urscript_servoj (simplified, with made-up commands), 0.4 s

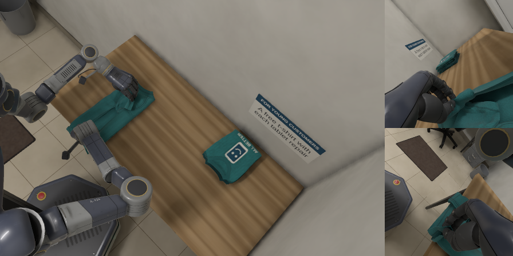R joints -6 73 -107 90 74 -51 -20, 274 135 841, 21 -18 -96, -45 85 -26, 0, tips 16 47 121, 22 59 126, 4 54 124, -13 50 122, -28 52 110. L joints 59 24 -34 76 76 -84 -83, 497 265 865, 28 -35 -89, -49 75 -44, 0, tips 17 -47 121, 23 -59 126, 4 -54 124, -13 -51 121, -28 -53 110. Torso joints 614. Base. Camera 352 -409 2163, 24 32 -92, 91 -40 10
right: servoj([-0.1049, 1.2658, -1.8691, 1.5725, 1.2886, -0.8935, -0.3509])
right: rq_move(255)
right: set_thumb([0.016, 0.047, 0.121])
right: set_index([0.022, 0.059, 0.126])
right: set_middle([0.004, 0.054, 0.124])
right: set_ring([-0.013, 0.050, 0.122])
right: set_little([-0.028, 0.052, 0.110])
left: servoj([1.0253, 0.4133, -0.5969, 1.3248, 1.3189, -1.4640, -1.4537])
left: rq_move(255)
left: set_thumb([0.017, -0.047, 0.121])
left: set_index([0.023, -0.059, 0.126])
left: set_middle([0.004, -0.054, 0.124])
left: set_ring([-0.013, -0.051, 0.121])
left: set_little([-0.028, -0.053, 0.110])
set_torso([0.614])
set_base([0.000, 0.000, 0.0000])

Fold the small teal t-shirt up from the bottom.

right: servoj([-0.2437, 1.2966, -1.8615, 1.4695, 1.3537, -1.0013, -0.3776])
right: set_thumb([0.019, 0.067, 0.111])
right: set_index([0.020, 0.039, 0.118])
right: set_middle([0.004, 0.048, 0.121])
right: set_little([-0.027, 0.053, 0.110])
left: servoj([1.0655, 0.3593, -0.5658, 1.3190, 1.3352, -1.4418, -1.4805])
left: set_thumb([0.019, -0.067, 0.110])
left: set_index([0.020, -0.041, 0.119])
left: set_middle([0.005, -0.048, 0.122])
left: set_ring([-0.013, -0.052, 0.121])
set_torso([0.613])
set_base([0.000, 0.000, -0.0001])
